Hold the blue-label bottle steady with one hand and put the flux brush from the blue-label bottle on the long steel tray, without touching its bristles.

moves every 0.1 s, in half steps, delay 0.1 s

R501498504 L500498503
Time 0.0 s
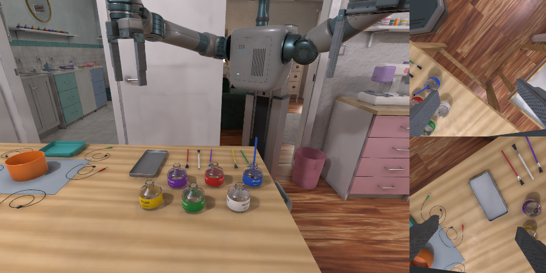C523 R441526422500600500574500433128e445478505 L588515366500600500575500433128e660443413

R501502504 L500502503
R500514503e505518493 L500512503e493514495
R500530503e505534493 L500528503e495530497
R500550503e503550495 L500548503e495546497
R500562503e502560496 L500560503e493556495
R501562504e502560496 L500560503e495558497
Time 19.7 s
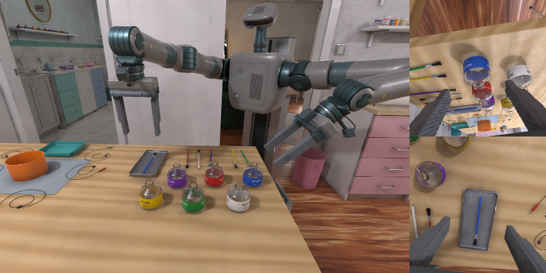C523 R451563406502599511401501511092e482509477 L551573389429570502497500400092e679511410

L503494503499500498500
hold
hold
hold
hold
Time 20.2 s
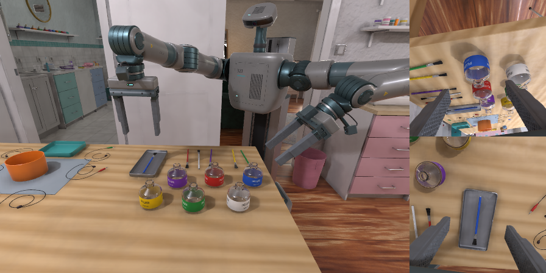C523 R451563406501599511401500511092e483508476 L552572389429571502497500400092e681512410

hold
hold
hold
hold
hold
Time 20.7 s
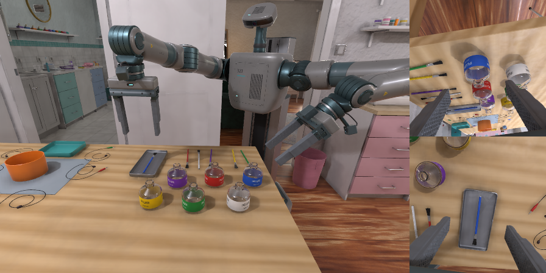C523 R451563406501599511401500511092e483508476 L552572389429571502497500400092e681512410

hold
hold
hold
hold
hold
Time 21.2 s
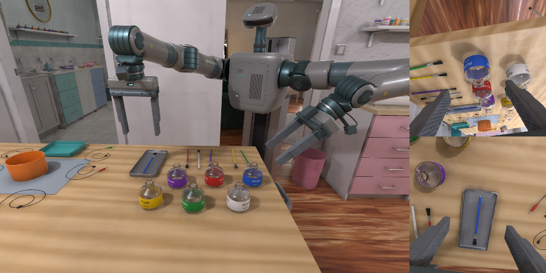C523 R451563406501599511401500511092e483508476 L552572389429571502497500400092e681512410

done
